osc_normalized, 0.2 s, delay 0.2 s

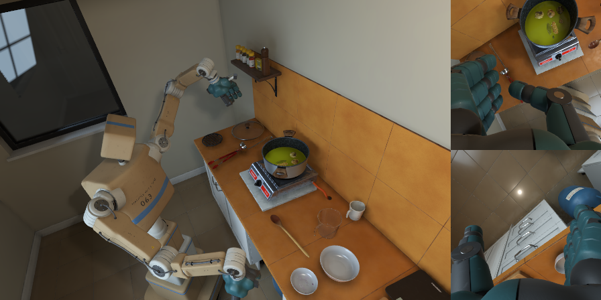R 662 -241 166, 0 0 -100, 0 100 0, 156, tips 0 -96 181, 43 93 184, 14 93 184, -14 93 184, -43 93 184. L 381 555 590, 33 28 -90, 32 -93 -18, 20, tips 0 -15 162, 43 -60 184, 14 -60 184, -14 -60 184, -43 -60 184. Camera 905 -618 1289, -37 69 -62, 92 36 -14

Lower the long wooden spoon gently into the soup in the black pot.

[-0.003, -0.002, 0.002, 0.000, 0.000, 0.000, -1.00, 0.000, 0.000, 0.000, 0.000, 0.000, 0.000, 0.000, 0.000, 0.000, 0.000, 0.000, 0.000, 0.000, 0.000, 0.000, -0.007, -0.004, 0.004, 0.000, 0.000, 0.000, 0.75, 0.000, 0.000, 0.000, 0.000, 0.000, 0.000, 0.000, 0.000, 0.000, 0.000, 0.000, 0.000, 0.000, 0.000, 0.000]
